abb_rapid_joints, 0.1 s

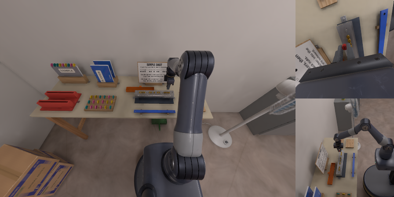R joints 2 48 67 0 65 -91, 603 -18 128, 0 0 -100, -100 2 0, 14. Torso joints 505. Base. Head 0 52. Camera 17 153 723, 62 0 -79, 0 -100 0
MoveAbsJ [1.9,48.4,67.2,-0.2,64.5,-90.9], vmax, fine, tool0;
g_MoveTo 14.5;
Set_torso [504.6];
Set_base [0.0,0.0,0.0];
Set_head [-0.1,52.0];

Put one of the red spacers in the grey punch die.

MoveAbsJ [-3.8,48.0,67.4,0.1,64.7,-85.4], vmax, fine, tool0;
g_MoveTo 7.2;
Set_head [-0.2,52.0];
